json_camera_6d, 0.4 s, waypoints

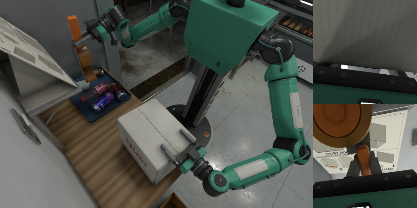R -330 -257 683, -78 59 -20, 62 68 -40, 22. L 66 139 649, -64 -63 43, -76 47 -44, 94. Base. Camera 1667, 9 -60 -79
{"right": {"position": [-0.330, -0.257, 0.683], "rotation": [0.100, 0.430, 0.897, 0.616, 0.682, -0.396], "gripper": 0.022}, "left": {"position": [0.066, 0.139, 0.649], "rotation": [-0.074, 0.614, 0.786, -0.761, 0.474, -0.442], "gripper": 0.094}, "base": [0.000, 0.000, 0.000]}

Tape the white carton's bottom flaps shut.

{"right": {"position": [-0.330, -0.255, 0.682], "rotation": [0.102, 0.429, 0.898, 0.616, 0.681, -0.396], "gripper": 0.000}, "left": {"position": [0.062, 0.144, 0.659], "rotation": [-0.067, 0.628, 0.776, -0.764, 0.468, -0.444], "gripper": 0.094}, "base": [-0.001, 0.002, 0.000]}
